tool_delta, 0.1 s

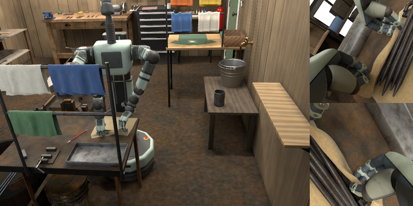R -374 985 1443, -1 92 39, 3 39 -92, 7, tips 13 30 103, 18 50 105, 3 50 105, -11 49 102. L -247 959 1444, -8 99 -15, 49 17 86, 0, tips 13 -40 101, 19 -48 105, 4 -48 104, -11 -45 102. Base. Camera 1724, -2 47 88, 100 4 0

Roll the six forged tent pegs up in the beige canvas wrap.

R500498502497500501493t503521491i499487495m500493497r500496500 L500500500t503484492i498512495m500505498r500500500 B500500500
